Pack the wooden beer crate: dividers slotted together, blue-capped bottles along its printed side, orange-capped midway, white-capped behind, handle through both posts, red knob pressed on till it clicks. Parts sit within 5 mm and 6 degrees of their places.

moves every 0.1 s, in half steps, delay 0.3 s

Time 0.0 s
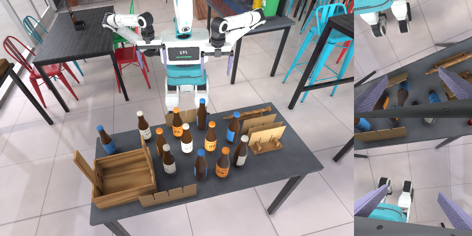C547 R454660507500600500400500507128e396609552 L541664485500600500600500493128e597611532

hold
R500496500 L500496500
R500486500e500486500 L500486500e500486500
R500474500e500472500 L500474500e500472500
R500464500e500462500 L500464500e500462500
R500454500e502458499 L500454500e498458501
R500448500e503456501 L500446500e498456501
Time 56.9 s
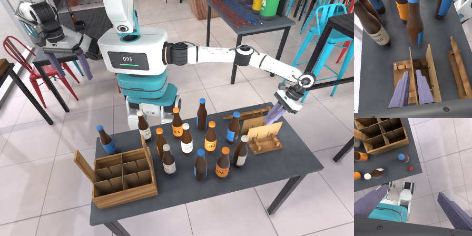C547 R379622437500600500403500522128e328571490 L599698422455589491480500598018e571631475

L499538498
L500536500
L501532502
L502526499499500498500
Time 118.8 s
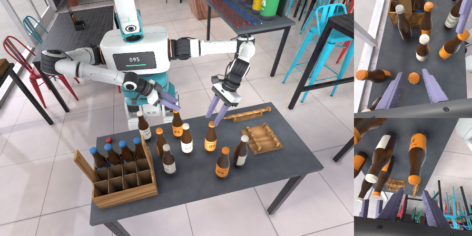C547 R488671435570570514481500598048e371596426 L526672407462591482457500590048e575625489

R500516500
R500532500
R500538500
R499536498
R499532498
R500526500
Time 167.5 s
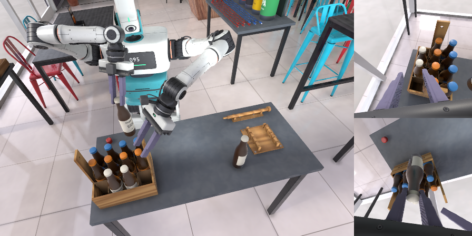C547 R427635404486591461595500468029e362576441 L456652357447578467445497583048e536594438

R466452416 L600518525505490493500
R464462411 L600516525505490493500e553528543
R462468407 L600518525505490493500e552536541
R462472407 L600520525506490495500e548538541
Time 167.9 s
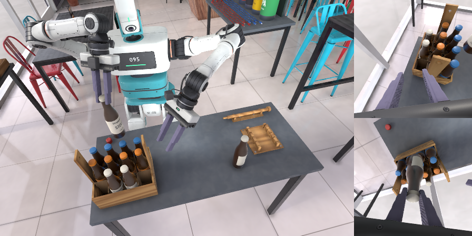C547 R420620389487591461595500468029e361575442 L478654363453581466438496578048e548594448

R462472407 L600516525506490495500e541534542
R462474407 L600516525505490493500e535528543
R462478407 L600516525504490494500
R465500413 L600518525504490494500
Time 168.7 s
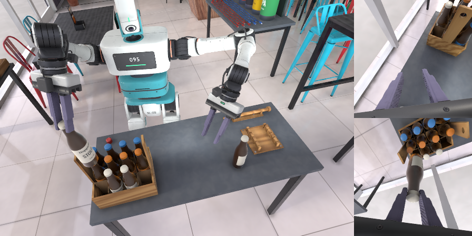C547 R403613349487591461595500468029e375583434 L522661374465587465426497567048e567608468

R501598502502500499500 L599516523504490494500
R502590504 L591518524504490494500
R502576504e477522494 L577518519503490496500
R502556504e487514496 L554522513503494496500
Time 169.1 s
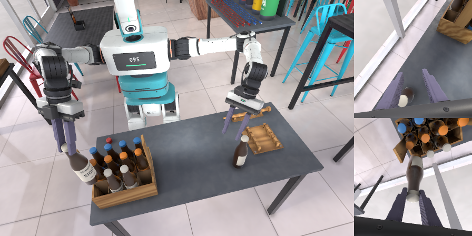C547 R400633343486590459595500468029e368590429 L544665379472589465421499561048e572614476

R502540504e491512496 L526528507
R498524501e495510496 L506524504499498498500
Re497504499
hold
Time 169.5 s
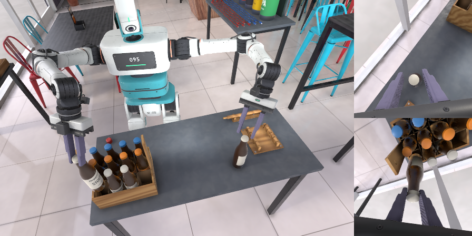C547 R401649343487591460595500468029e362596428 L559669382476591466418500557048e573618480

hold
R501496502
R503504501 L500508500
R504516500 L503522501
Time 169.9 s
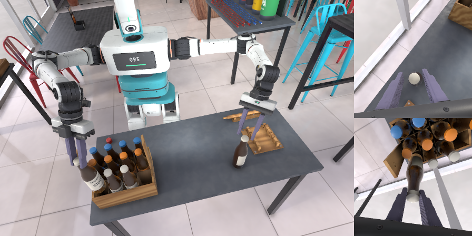C547 R401651343487591461595500468029e361597427 L559672383477591465417500556048e574619481

R503532501 L503534501
R501544502 L501538502
R501558502 L498534501
R501574502 L500528500
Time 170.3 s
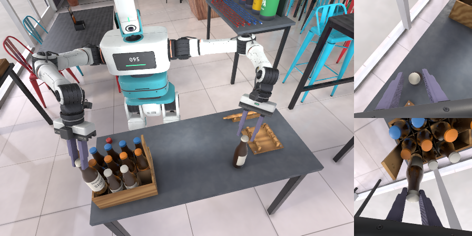C547 R401654343487591460595500468029e361598427 L559675383477591465417500556048e574619481

R499576503 L501520502
R499566503 L501510502
R501550502
R502536504
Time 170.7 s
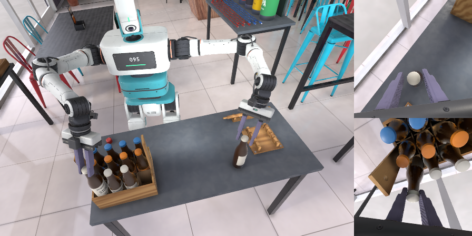C547 R401669343487591460595499468029e359604425 L559682383477591465417500556048e574621481

R502522504
hold
R500498500
hold
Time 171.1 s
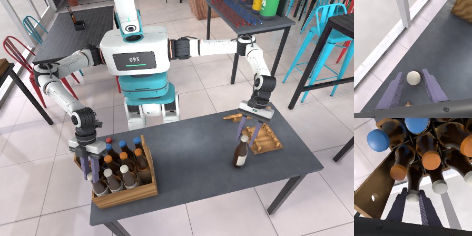C547 R401680343487591460595500468029e358609424 L559683383477591465417500556048e574621482

hold
R500500500500500500519 L500500500500500500460
L500500500500500500460
L500500500500500500460
hold
L500500500500500500465
hold
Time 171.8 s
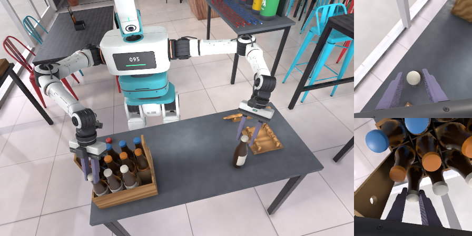C547 R401681343487591461595500468029e358610423 L559683383477591465417500556046e574621482

R500486500 L500484500
R501458502 L499456498
R509440522502504495500e493464513 L481434480
R522442556505514484500 L454434458
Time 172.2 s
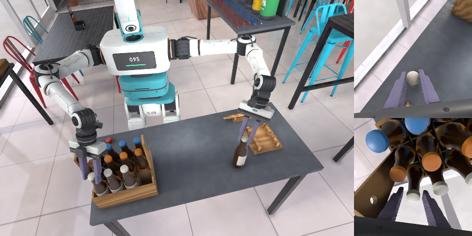C547 R401680343487591461595500468048e358610423 L559683383477591465417500556029e574621482

R529458584510520475500 L433450440
R531476601514524470500 L422464434
R528490609518528469500 L416470437
R521498613519532468500 L413470439
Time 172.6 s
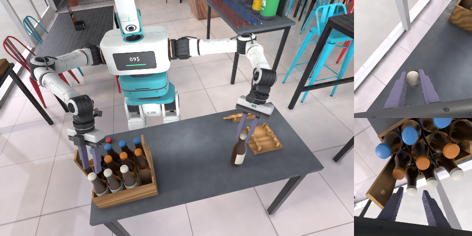C547 R405669351492593463592493461048e356603426 L553671377476591465417500556029e573617477

R511508614521532467500e432506534 L411472444
R502520614522532469500e428514539 L409472450
R490534608526532471500e425524543 L408470455
R482548601527530473500 L404472461
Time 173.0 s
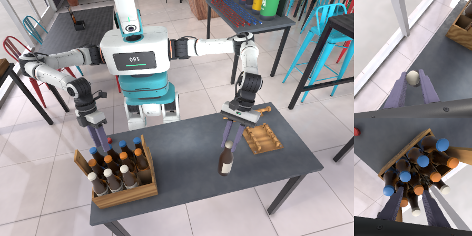C547 R410666375508596474578478441048e344601432 L535666363477591466417500556029e565609462

R476562591524526477500 L401472465
R471574580523524479500 L398470471
R467578573522522482500 L399470477
R463578568522520482500 L398470485e442470465
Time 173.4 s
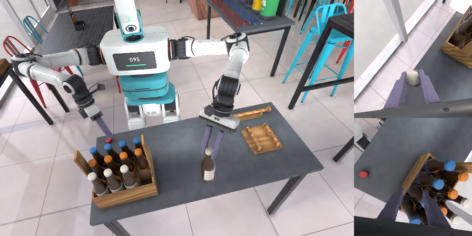C547 R408675397524596487557475422048e328606441 L514661354477591466417500556029e555603449

R458576564523520484500 L397472492
R453576562522520486500 L395472497
R450574561522518486500 L395472502
R449572558522518486500 L396472508
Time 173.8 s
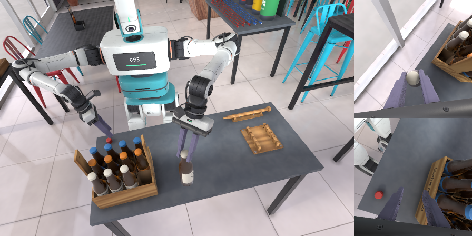C547 R400692412536593497539482410048e314618453 L491655349477591466417500556029e542598440

R449566550519516488500 L397472514
R456556541516512492500 L397474519
R469548527512508496500 L406480519e441478490
R484540513506504499500 L420492518e449482492
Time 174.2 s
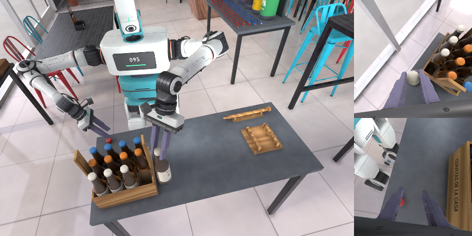C547 R390708425546589506525494403048e306627468 L468650350477591465417500556029e529593435

R496528505 L447506516e468492494
R500512500 L478522509499502498500e488502495
L496522502e500506496
Le502504499
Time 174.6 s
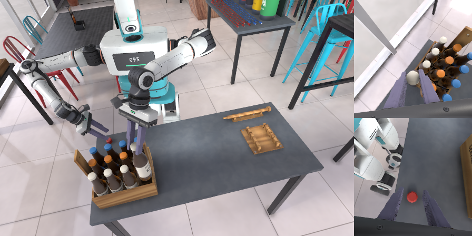C547 R384718430549586510519501402048e303631474 L448648354477591465417500556029e517589432

L501498502501500502500
hold
hold
hold
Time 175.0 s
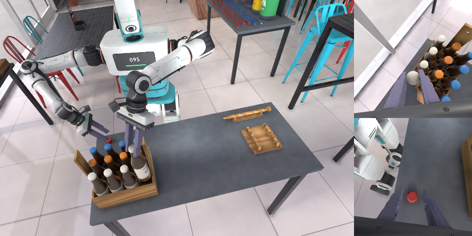C547 R384719430549587510520501402048e303631474 L447652354477591465418501557029e515590431

hold
hold
L501494502
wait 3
L502510499
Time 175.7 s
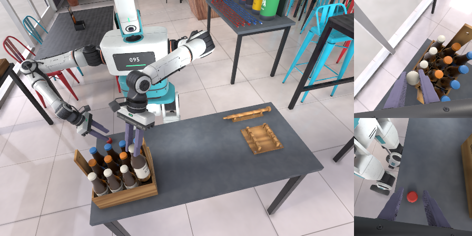C547 R384719430549587510520500402048e303631474 L447651354477591465418500557029e515590431

L501526497
L502542499
L501550502
L502566504
L501576502
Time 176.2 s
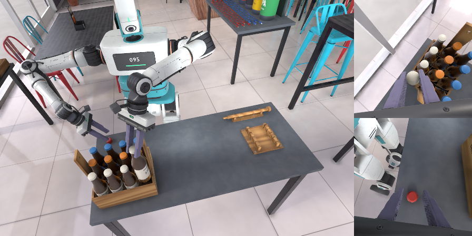C547 R384719430549587510520500402048e303631474 L447654354477591465418500557029e516591431

L501574502
L501560502e495518489
L501544502
L500532504
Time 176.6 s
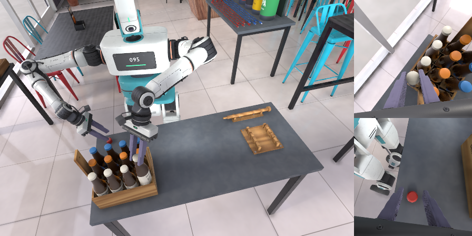C547 R384719430549587510520500402048e303631474 L447669354476591465418501557029e517596428

L501514502
hold
hold
L500502500500500500519
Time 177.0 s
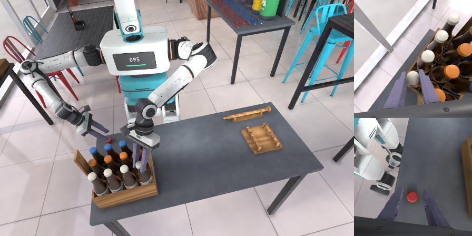C547 R384719430549587510520500402048e303631474 L447681354476591465418500557029e517600427

hold
hold
hold
hold
